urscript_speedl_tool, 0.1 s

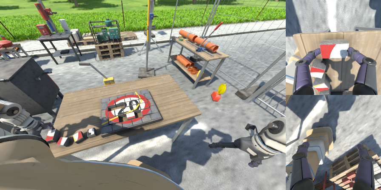R 381 479 92, 0 100 0, 88 0 -47, 126, tips 0 -74 146, 0 74 147. L -604 641 233, -1 100 0, -29 0 96, 70, tips 0 47 146, 0 -40 147. Base. Camera 1486, 0 73 68, 100 0 0

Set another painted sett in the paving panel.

speedl(in_tool([0.000, 0.000, 0.000, 0.00, 0.00, 0.00]), a=5) # right
rq_move(0) # right
set_thumb([0.000, 0.000, 0.000]) # right
set_index([0.000, 0.000, 0.000]) # right
speedl(in_tool([-0.011, -0.004, 0.003, 0.00, 0.00, 0.00]), a=5) # left
rq_move(143) # left
set_thumb([0.000, 0.000, 0.000]) # left
set_index([0.000, 0.000, 0.000]) # left
set_base([0.000, 0.000, 0.00])
